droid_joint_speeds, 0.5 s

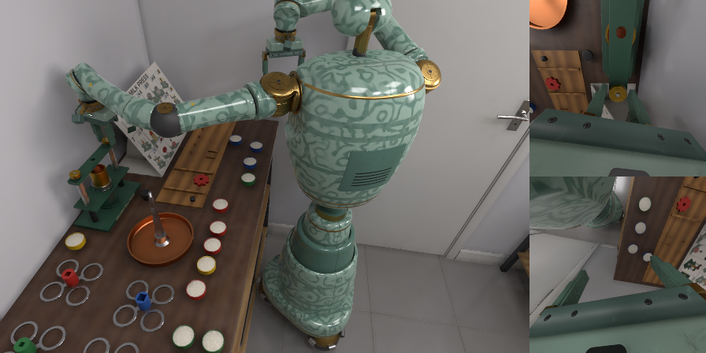R joints 132 -17 -85 87 -87 105 -109, 236 158 374, 0 -1 -100, 0 100 -1, 110. L joints 114 104 -96 63 125 -123 -35, 210 755 221, 1 -3 -100, 61 79 -1, 37. Torso joints 378. Base. Camera -792 538 892, 71 -23 -67, -28 -96 4

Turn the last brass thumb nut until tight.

[0.00, 0.00, 0.00, 0.00, 0.00, 0.00, 0.00, 0.00, -0.33, 0.04, 0.20, 0.06, 0.02, 0.20, 1.88, 0.67, 0.000, 0.000, 0.000, 0.000]
